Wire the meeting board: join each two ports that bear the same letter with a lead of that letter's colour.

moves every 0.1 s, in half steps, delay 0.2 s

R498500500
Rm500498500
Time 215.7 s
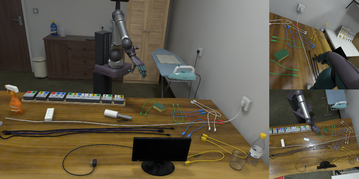C526 R517644614500600500582500443096t515488623i521606624m504606625r487607622l472604602e468552701

Ri498500500m500481499r500489501l500498501
Ri496500500m500456485r500458494l502476507
Ri495500500m502444462r502436467l506446496
Rm502458456r503448447l507438468
Ri498500500m502481468r502475456l504462454
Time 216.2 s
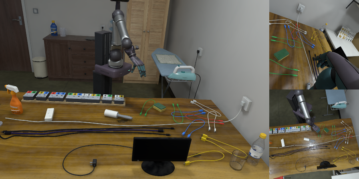C526 R517644614500600500582500443076t515488623i517605624m505553600r488551604l476564606e468552701

Rr501496479l502488462
Rm500499494r500500495l500500484
Rt500501500i500499500m500500495r500501495l501500494
R500488502t500511501i499489501
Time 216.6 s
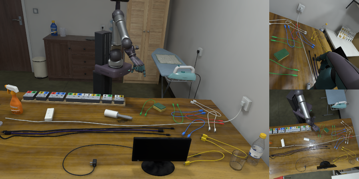C526 R517644614500600500582500443071t515488623i516605624m506543578r490539571l479539562e468552701

R500472500502502500500t500514501i500488501
R500460498514512497500t500514499i500485495
R500456494530526494500t500511493i500487488
R502474492544540494500t500513485i500486483
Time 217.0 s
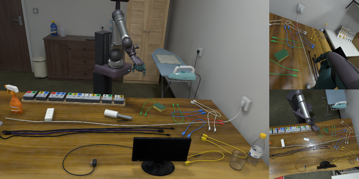C526 R518640614500600502581501441051t515501624i515591624m506543574r490540567l479539559e468552702

R504500492552550495500t501511485i501489488
R506528492554554499500t501511489i501490494
R508544492552556503500t501512495i501490499
R508552492550558505500i501497499
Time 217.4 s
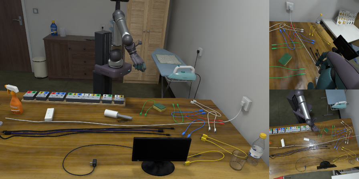C526 R519638614508595530563518424028t516516609i516575608m506543574r490540567l479539559e471552696

R510556493547560510500t500504499i500499499m500500499r500501499
R510560493543562514500i500495500m500500501
R510562495541564518500t501505500i500495501
R510564495537564522500t501502500m500500501
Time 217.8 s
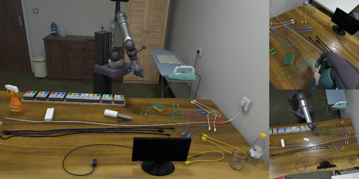C526 R521648613518584552532545416017t517524606i517570607m506543574r490540566l479539559e477555685

R510566497533566524500t501503500i501498500
R510566499528566529500t500502500
R510566499524566531500t500501499i501496498m500500499
R512566499518566533500t500504498i501493497m500500497r500500497l500501498
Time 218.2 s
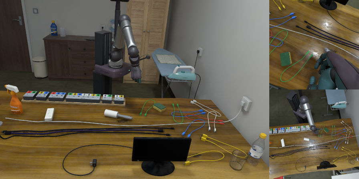C526 R523659613530575559491564424011t517528607i518565608m506543575r490541566l479539559e485559677

R512568499514566535500t500500499i500498499m500500499r500499500l500501500
R514568503510566538500t500500501i499502501m500500501r500500501l500500501
R514566503504566538500r500500502
R514564503498566540500
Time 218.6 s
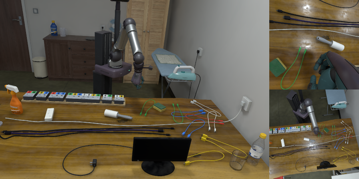C526 R526673612537577552445563446008t517529606i518563607m506543574r490540566l479539559e497565673

R514564503492566540500
R516562503486564541500
R516562505480562541500
R516562505474560541500
